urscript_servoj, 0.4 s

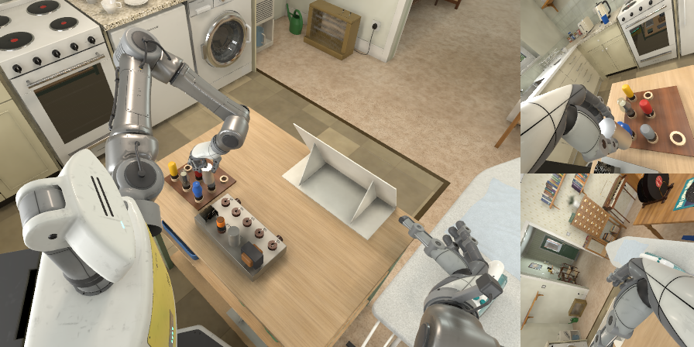R joints 59 44 -12 105 -105 70 -69, 616 -39 604, 5 99 -10, 89 -9 -44, 104, tips 9 -10 133, 25 112 135, 7 113 135, -11 113 131. L joints 65 107 -99 120 -90 89 1, 254 528 201, 1 1 -100, 92 -40 0, 29, tips 15 -29 134, 26 -74 135, 6 -75 135, -11 -47 60. Torso joints 811. Camera 250 -283 1116, 15 63 -76, 98 -22 1
servoj([1.0355, 0.7601, -0.2019, 1.8298, -1.8255, 1.2209, -1.2088]) # right
rq_move(0) # right
set_thumb([0.009, -0.010, 0.133]) # right
set_index([0.025, 0.112, 0.135]) # right
set_middle([0.007, 0.113, 0.135]) # right
set_ring([-0.011, 0.113, 0.131]) # right
servoj([1.1382, 1.8672, -1.7241, 2.0870, -1.5785, 1.5608, 0.0241]) # left
rq_move(184) # left
set_thumb([0.015, -0.029, 0.134]) # left
set_index([0.026, -0.074, 0.135]) # left
set_middle([0.006, -0.075, 0.135]) # left
set_ring([-0.011, -0.047, 0.060]) # left
set_torso([0.811])

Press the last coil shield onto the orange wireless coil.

servoj([1.0339, 0.7599, -0.2024, 1.8313, -1.8265, 1.2201, -1.2085]) # right
servoj([1.2572, 1.6900, -1.7554, 2.2350, -1.4830, 1.5977, 0.3410]) # left
rq_move(219) # left
set_thumb([0.019, -0.069, 0.116]) # left
set_index([0.023, -0.051, 0.127]) # left
set_middle([0.006, -0.053, 0.126]) # left
